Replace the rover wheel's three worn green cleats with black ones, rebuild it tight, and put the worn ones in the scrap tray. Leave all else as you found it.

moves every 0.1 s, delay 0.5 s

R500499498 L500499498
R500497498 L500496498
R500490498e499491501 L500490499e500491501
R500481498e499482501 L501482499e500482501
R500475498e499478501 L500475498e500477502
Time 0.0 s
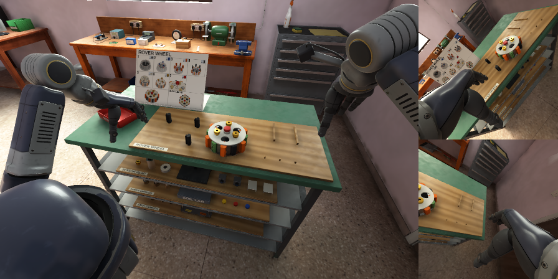C541 R574568352500600500555500584096t515488623i521606624m504606625r487607622l472604602e597553270 L440586368500600500445500416096t515512623i521394624m504394625r487393622l472396602e401592301 E533541

R501475498e498478501 L500474498e500477503
R501479499e499480501 L501478499e500480502
R500482499e500482501 L501482499e501482500
R500484498e501483500 L500484498e501483498
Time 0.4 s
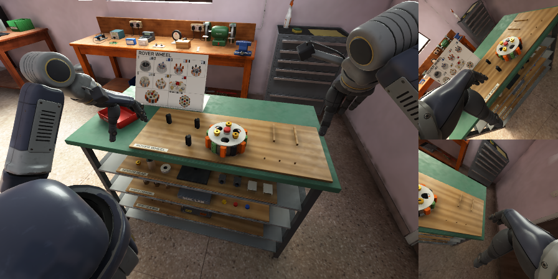C541 R574567352500600500555500584096t515488623i521606624m504606625r487607622l472604602e597553270 L440585368500600500445500416096t515512623i521394624m504394625r487393622l472396602e401592301 E533541

R501490498e501488499 L500489498e501488498
R501497498
hold
hold
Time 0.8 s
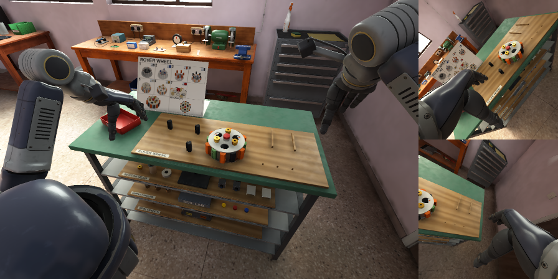C541 R574566352500600500555500584096t515488623i521606624m504606625r487607622l472604602e596552270 L440585368500600500445500417096t515512623i521394624m504394625r487393622l472396602e401590301 E533541

hold
R500498498
B502501502
B509506507
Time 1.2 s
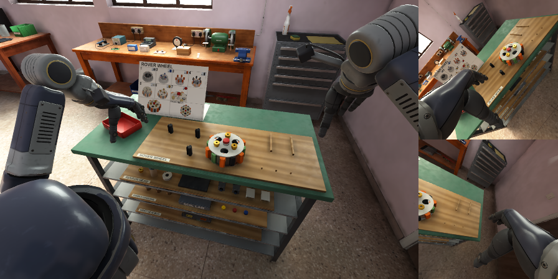C541 R574568352500600500555500583096t515488623i521606624m504606625r487607622l472604602e597553270 L440586368500600500445500416096t515512623i521394624m504394625r487393622l472396602e401591301 E533541

B518512514
B527518521
B536523528
B543528533
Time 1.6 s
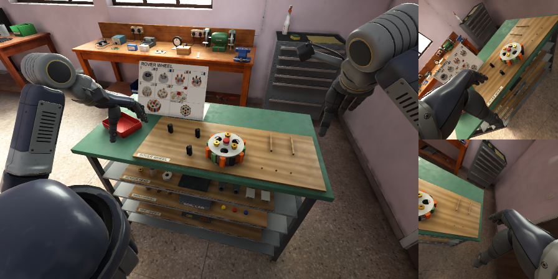C541 R574567352500600500555500584096t515488623i521606624m504606625r487607622l472604602e597552270 L440586368500600500445500416096t515512623i521394624m504394625r487393622l472396602e401591301 E533541

B547532537
B550535540
B552536542
B552536542
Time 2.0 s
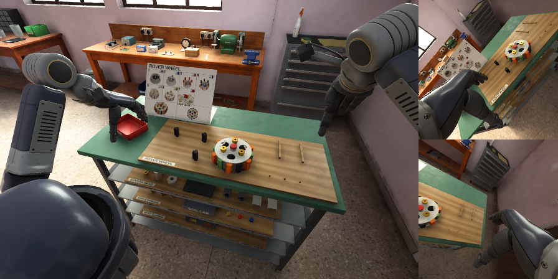C540 R574567352500600500555500584096t515488623i521606624m504606625r487607622l472604602e597552268 L440586368500600500445500416096t515512623i521394624m504394625r487393622l472396602e402591301 E533541

B550534540
B547532537
B543529534
B537524529
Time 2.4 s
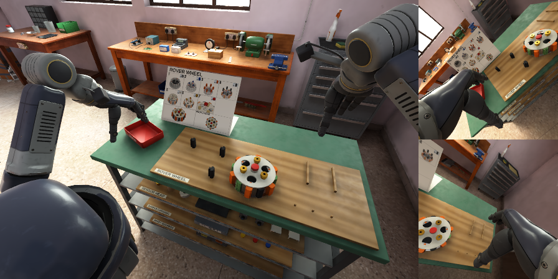C541 R573568352500600500555500584096t515488623i521606624m504606625r487607622l472604602e597552265 L440586368500600500445500416096t515512623i521394624m504394625r487393622l472396602e402591299 E533541

B528518523
B519513516
B511507508
hold
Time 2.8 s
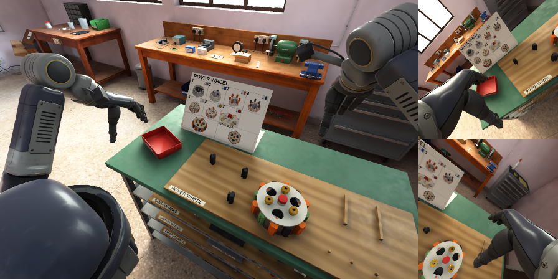C541 R574568351500600499555500584096t515488623i521606624m504606625r487607622l472604602e597552265 L440586367500600500445500416096t515512623i521394624m504394625r487393622l472396602e402591298 E533541

hold
hold
hold
hold
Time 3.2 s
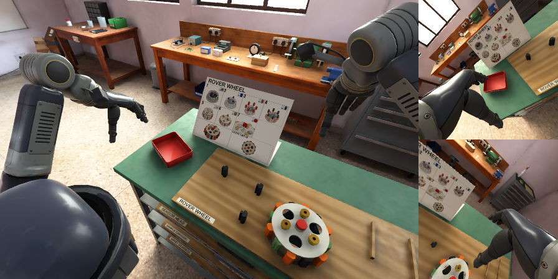C541 R574568351500600499555500584096t515488623i521606624m504606625r487607622l472604602e597552267 L440586367500600500445500416096t515512623i521394624m504394625r487393622l472396602e401591298 E533541

hold
hold
hold
E498501
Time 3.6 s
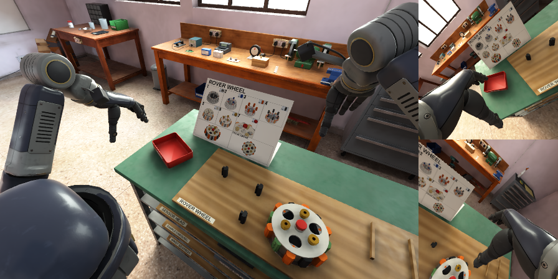C541 R574567352500600500555500583096t515488623i521606624m504606625r487607622l472604602e597552271 L440586368500600500445500416096t515512623i521394624m504394625r487393622l472396602e401591301 E533541

E481506
E452516
E421527
E400534
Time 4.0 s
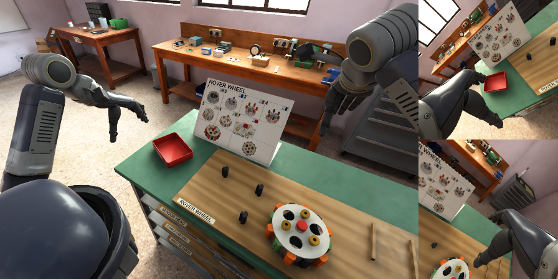C541 R574568352500600500555500584096t515488623i521606624m504606625r487607622l472604602e597552270 L440586367500600500445500417096t515512623i521394624m504394625r487393622l472396602e401591300 E533541

E398535
E416529
L501499499 E449518
hold
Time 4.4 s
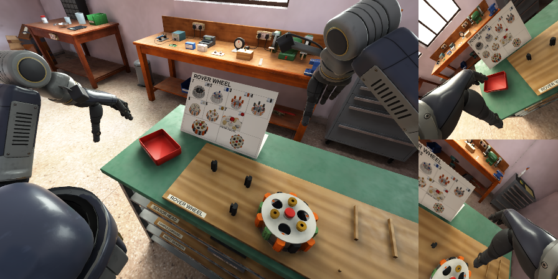C543 R559567360500600500545500589096t515488623i521606624m504606625r487607622l472604602e591552282 L424585360500600500455500411096t515512623i521394624m504394625r487393622l472396602e394591289 E526543

hold
hold
hold
hold
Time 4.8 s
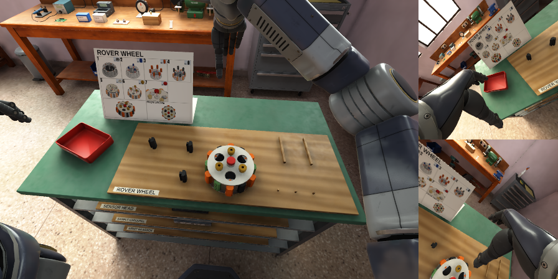C551 R503564375500600500506500600096t515488623i521606624m504606625r487607622l472604602e564549316 L379583322500600500494500400096t515512623i521394624m504394625r487393622l472396602e380588244 E503551

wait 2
Rr500498500
Ri501500500m501500500r500475500l501490505
Ri502500500m502500500r501445484l504460505
Ri502500500r502441459l507438483
Rr502462446l506448457
Rr501487462l503476456
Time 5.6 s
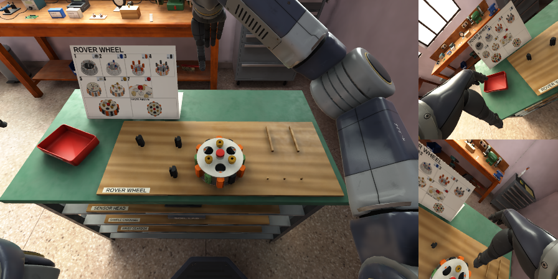C552 R496564375500600500501500600096t515488623i521606624m504606625r487607622l472604602e560549319 L375582316500600500499500400096t515512623i521394624m504394625r487393622l472396602e379588239 E500552

Rr501499484l500498473
Rr501500496l500500493
Rl501500498
Rr500500499l501500498 Li499500500m500508500r500502501
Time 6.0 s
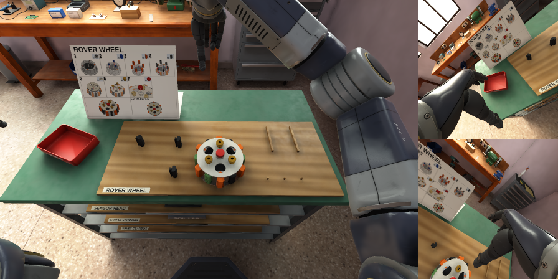C552 R496564375500600500501500600096t515488623i523605624m506606625r489545594l477550598e560549319 L375582316500600500500500400096t515512623i521394624m504394625r487393622l472396602e379588239 E500552

Rl501500498 Li497500500m500530494r500525500l501510505
Rl500500499 Li495500500m501553474r501555484l504540505
Li495500500m502551453r502559458l507562483
Lm502530457r502538446l506552457
Lr501513462l503524456
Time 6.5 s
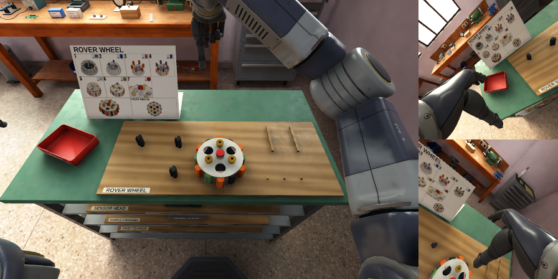C552 R496564375500600500501500600096t515488623i523606624m506606625r490540567l479538562e560549319 L375582316500600500500500400096t515512623i521394624m504394625r487393622l472396602e379588239 E500552

Lr501502484l500502475
Lr501500496l500499491
Lm500500499l500500496
Ll501500498
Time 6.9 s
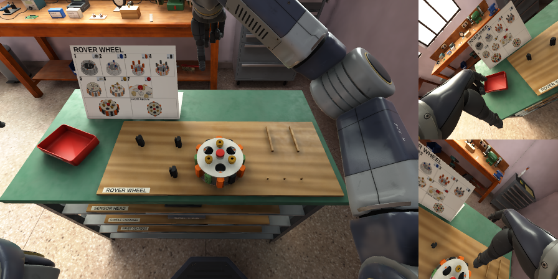C552 R496564375500600500501500600096t515488623i523606624m506606625r490540566l479539560e560549319 L375582316500600500500500400076t515512623i516395624m505447600r488447605l476437606e379588239 E500552

hold
hold
hold
hold
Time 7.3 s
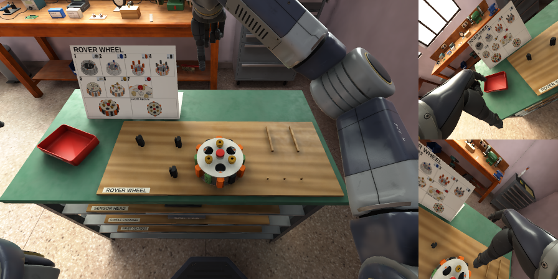C552 R496564375500600500501500600096t515488623i523606624m506606625r490540566l479539560e560549319 L375582316500600500500500400071t515512623i515395624m506456575r490460567l478461562e379588239 E500552

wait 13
R502506495500498500500t500508501i501489501m500492500 Lt500492502i500514502
R504515491500495500500t500512501i501485501m500488500 Lt500488502i500517502
R507524486500492500500t500512501i500487500m500488500 Lt500489501i500515501
R509530482500490500500t500512500i500489500m500488500 Lt500489500i500511500
R510533481500490501500t500513500i500488500m500488500 Lt500491500i500511500
R509534481500490501500t500513500i500487500m500488500e524526493 Lt500490500i500511500
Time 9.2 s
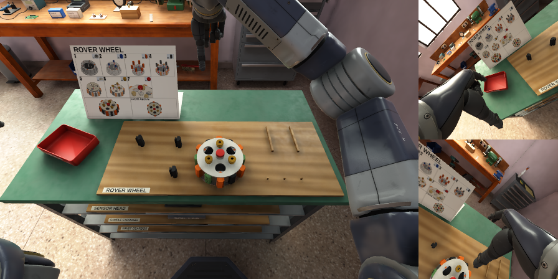C552 R496564375500600500500500600096t515488623i523605624m506606625r490540566l479539560e560549319 L375582316500600500500500400071t515512623i515395624m506456574r491460566l479461560e379588239 E500552

R508534480500489500500t500512500i500490500m500488500 Lt500490500i500504500
R508533480500489500500t500509500i500495500m501494500 Lt500491500i500504500
R509534481499489500500t500503500i500497500m501495500 Lt500491500i500503500
R509534481499489500500t500502500i500499500m500496500 Lt500492499i501513498m500500499r499500499l500500499
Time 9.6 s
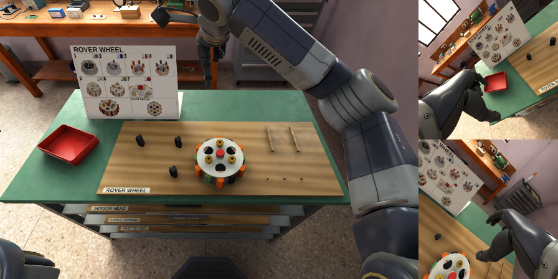C552 R498576369500600500487500599070t515504624i524587625m506590625r490540566l479539560e567558319 L375582316500600500499500400046t515497625i515415626m506456574r491460566l479461560e379588239 E500552

R509534481500489500500t500502500i500497500l500501499e521524484 Lt500500499i500501500m499500500r499500500
R509533481500490500500t501512498i499493499m500494498r500500498l500500498 Lt500499500m500500501
R509534481500490500500t500501500i500501500m500499500r499500500l500500499 Lm500500501
R509534481500489500500i500503500m500501500r500500501
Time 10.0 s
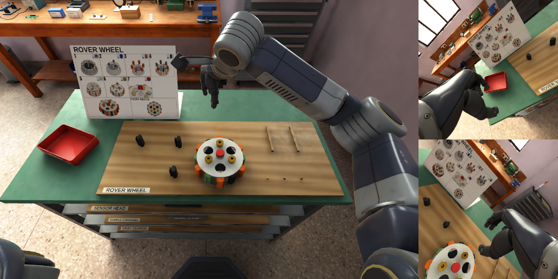C552 R502591361500600500471500596044t515518624i524575625m506578625r490540566l479539560e578570315 L375582316500600500499500400031t515486625i515423626m506456574r491460566l479461560e379588239 E500552

R509534481500489500500r500500501l500500501
R509532481500490501500i500501500e516520476
R507525485500492501500
R505516490500494500500
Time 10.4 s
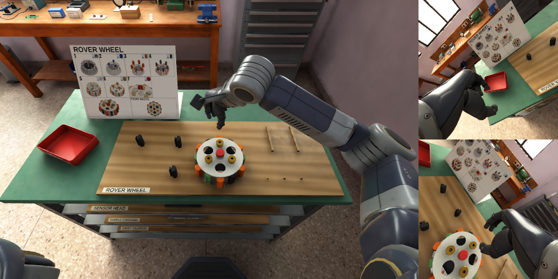C552 R505606353500600500456500590032t516524624i523570625m506572624r490540565l479539559e586581308 L375582316500600500499500400026t515482624i515426626m506456574r490460566l479461559e379588239 E500552

R503508495
R501503497
hold
hold
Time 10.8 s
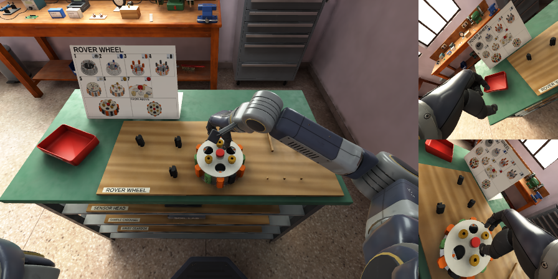C552 R508621345500600500442500582040t515520624i524574625m506574625r490540566l478539560e594592298 L375582316500600500499500400025t515481625i515425626m506456575r490460566l479461559e379588239 E500552

hold
hold
hold
R502499499 L502498498
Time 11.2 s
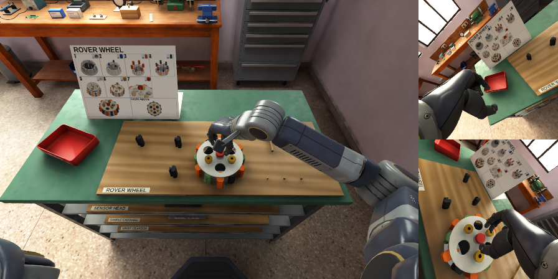C552 R509625343500600500439500579040t515520624i524574625m506574625r490540566l478539560e596595294 L375582316500600500500500400025t515481625i515425626m506456575r490460566l479461559e379588239 E500552

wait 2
L501499498
hold
R501500499t500502500i500498500m500498500
R501505499t500507499r500500499l501500499
R501511500t500502500i500498500r500501500l501500500
R501515501t500508499i500497500m500497500r500500499l500500499
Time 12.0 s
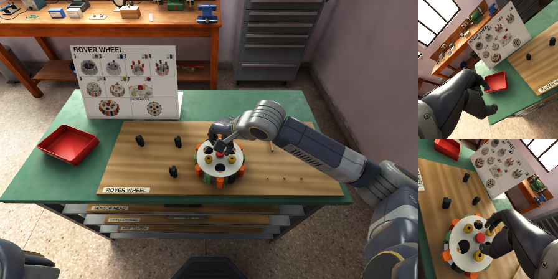C552 R509624343500600500439500580040t515520624i524574625m506574625r490540566l478539560e596595294 L375582316500600500500500400025t515481625i515425626m506456575r490460566l479461559e379588239 E500552

R501517501t500498500i500499500m500499500r500500501l500500501
R501515500
R501510499t500501500i500497500m500497500
R501505499t500510500i500489500m500489500
R501502499i500489500m500489500
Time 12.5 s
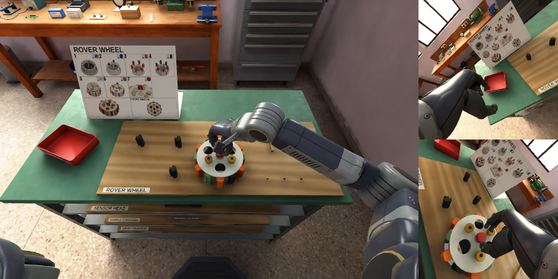C552 R509627343500600500439500580034t515524624i524572625m506572625r490540566l479539559e596596293 L375582316500600500500500400025t515481625i515425626m506456575r490460566l479461559e379588239 E500552

Rt500501500i500500499m500501500r500500499
Rt501511496i499498498m500498497r500500498l500501498
Rt502522492i498493497m500493495r500500497l501500497
Rt503527490i498488497m499488495r500500497l501500497
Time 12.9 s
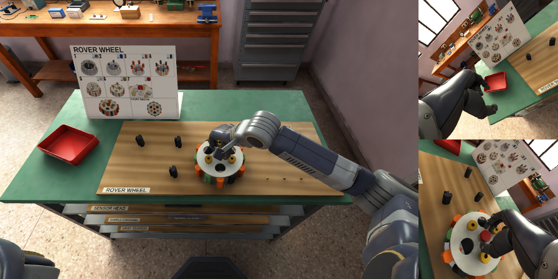C552 R509633344500600500439500579032t515523624i524571625m506571625r490540567l479539560e595599290 L375582316500600500499500400025t515481625i515425626m506456575r490460566l479461559e379588239 E500552

Rt502525491r500500497l501500497
Rt502526490i498486496m499487495r500500497
Rr500500497l501500498
Rr500500497l500500498
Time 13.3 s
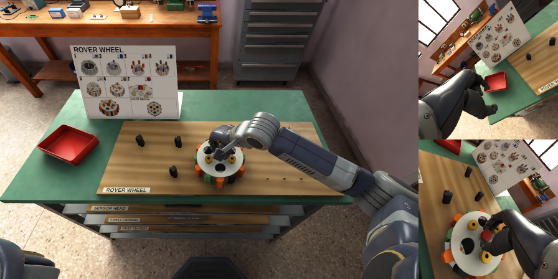C552 R509634344500600500439500580024t515527624i524566625m506566625r490540566l479539560e595600290 L375582316500600500500500400025t515481625i515425626m506456575r490460566l479461559e379588239 E500552

Ri499488496l500500498
Rr500501497l500500498
hold
R501495500l500501498
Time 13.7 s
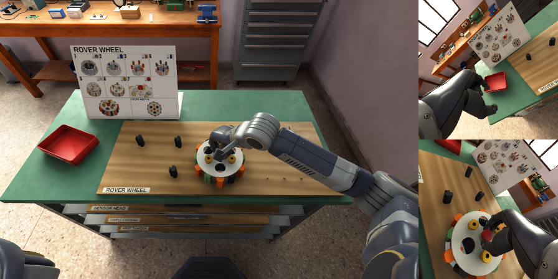C552 R509634344500600500439500579021t515529624i523564625m506565624r490540562l479539556e595600290 L375582316500600500499500400025t515481625i515425626m506456575r490460566l479461559e379588239 E500552

R501491500r499501498
R501490499e502492505
R501492498
R501494499r500502499l500501499
hold
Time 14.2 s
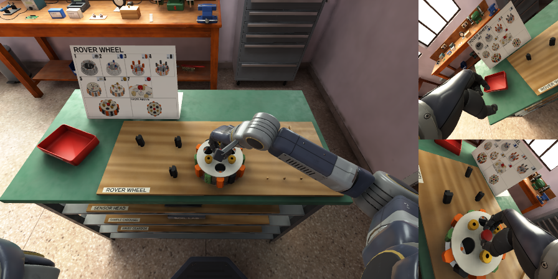C552 R509634344500600500439500579020t515529624i524564625m506565624r490541558l479539553e595600290 L375582316500600500499500400025t515481625i515425626m506456575r490460566l479461559e379588239 E500552

R500498499
hold
hold
hold
